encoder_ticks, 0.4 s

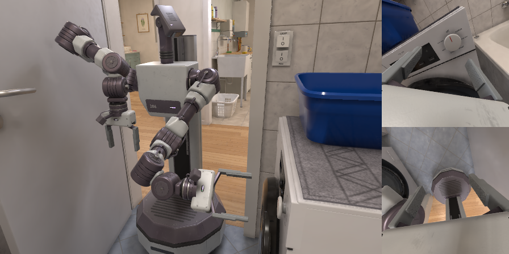R joints 127 9 -116 114 -57 26 -166, 428 -28 802, 0 0 -100, 0 -100 0, 104. L joints 53 -17 33 58 75 33 -60, 578 454 779, -7 100 0, 75 5 -67, 104. Torso joints 490. Camera 1137 516 1183, -88 -33 -34, -34 94 -4
3495,2149,728,3347,1396,2340,162,104,2652,1849,2421,2703,2904,2428,1364,104,490

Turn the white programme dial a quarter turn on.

3493,2148,727,3347,1396,2338,163,104,2660,1862,2430,2686,2898,2427,1368,67,490
